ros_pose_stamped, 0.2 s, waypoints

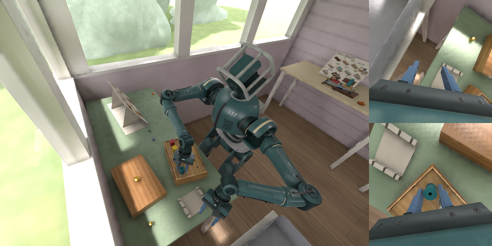R 428 88 91, 14 15 -98, 73 -68 0, 36. L 468 370 159, 37 11 -92, 30 -95 1, 56. Base. Camera 723 483 949, -41 -58 -70, -86 51 8
right_pose: {position: {x: 0.4282, y: 0.0876, z: 0.0911}, orientation: {x: -0.912, y: -0.397, z: -0.094, w: 0.041}}
right_gripper: {position: 0.0361}
left_pose: {position: {x: 0.4683, y: 0.3698, z: 0.1589}, orientation: {x: -0.969, y: -0.151, z: -0.196, w: 0.025}}
left_gripper: {position: 0.0559}
base: {forward: 0.0000, left: 0.0000, turn_left: 0.000}

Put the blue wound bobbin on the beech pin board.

right_pose: {position: {x: 0.4282, y: 0.0876, z: 0.1001}, orientation: {x: -0.912, y: -0.397, z: -0.094, w: 0.041}}
right_gripper: {position: 0.0431}
base: {forward: 0.0000, left: 0.0001, turn_left: 0.000}
